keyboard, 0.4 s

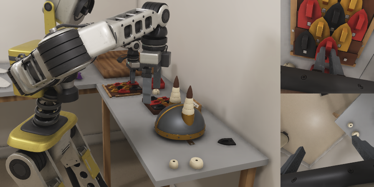R 40 317 822, 0 100 0, 26 0 97, 110. L -32 599 1714, -2 100 0, -32 0 95, 11. Base. Camera 651, 1 37 93, 100 -2 0

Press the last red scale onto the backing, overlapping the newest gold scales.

L> f6 x11
